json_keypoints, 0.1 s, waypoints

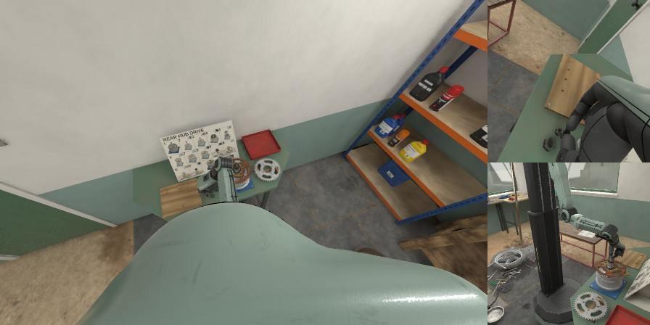R 515 77 75, -1 -9 -100, 11 99 -9, 1, tips 22 41 129, 24 68 131, 8 54 76, -14 51 67. Base. Head -14 58. Camera 97 -17 993, 52 -13 -84, -24 -97 0
{"arm": {"points": [516.1, 87.7, 194.1, 513.8, 66.5, 75.5, 516.1, 87.3, 73.6], "thumb": [22.1, 41.0, 128.9], "index": [24.4, 68.1, 130.8], "middle": [8.1, 54.0, 75.6], "ring": [-14.2, 51.4, 66.9]}, "base": [0.0, 0.0, 0.000], "head": [-0.243, 1.006]}

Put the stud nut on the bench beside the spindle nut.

{"arm": {"points": [497.2, 87.6, 150.1, 494.0, 67.6, 31.4, 497.1, 87.3, 29.7], "thumb": [23.2, 50.8, 123.8], "index": [25.8, 59.3, 125.9], "middle": [8.1, 54.0, 75.5], "ring": [-14.2, 51.5, 66.8]}}
